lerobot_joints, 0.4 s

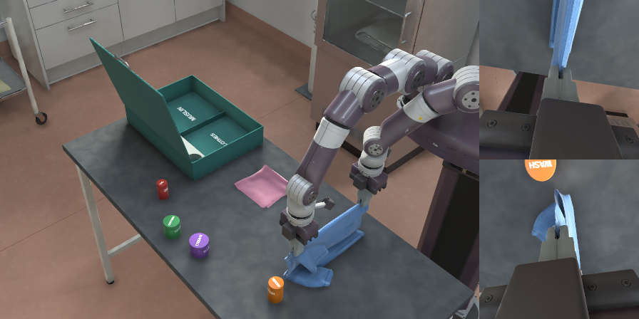R joints 9 65 6 75 0 34 3, 540 -266 138, -1 0 -100, -21 -98 0, 4. L joints -62 41 52 49 0 38 51, 273 -216 141, 0 0 -100, -21 -98 0, 4. Torso joints 877. Base. Camera 1388 226 1317, -58 -47 -66, -63 78 0
{"right_j1.pos": 8.9, "right_j2.pos": 64.6, "right_j3.pos": 6.2, "right_j4.pos": 75.1, "right_j5.pos": -0.3, "right_j6.pos": 34.5, "right_j7.pos": 3.2, "right_grip.pos": 4, "left_j1.pos": -62.4, "left_j2.pos": 40.8, "left_j3.pos": 52.2, "left_j4.pos": 49.1, "left_j5.pos": -0.2, "left_j6.pos": 37.8, "left_j7.pos": 50.6, "left_grip.pos": 4, "t1.pos": 876.5, "forward.pos": 0.0, "left.pos": 0.0, "turn_left.pos": 0.0}

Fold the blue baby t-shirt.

{"right_j1.pos": 9.4, "right_j2.pos": 64.6, "right_j3.pos": 6.4, "right_j4.pos": 75.0, "right_j5.pos": -0.3, "right_j6.pos": 34.2, "right_j7.pos": 2.7, "right_grip.pos": 1, "left_j1.pos": -61.7, "left_j2.pos": 40.1, "left_j3.pos": 53.3, "left_j4.pos": 50.0, "left_j5.pos": -0.1, "left_j6.pos": 36.3, "left_j7.pos": 49.9, "left_grip.pos": 2, "t1.pos": 876.5, "forward.pos": 0.1, "left.pos": 0.2, "turn_left.pos": 0.0}
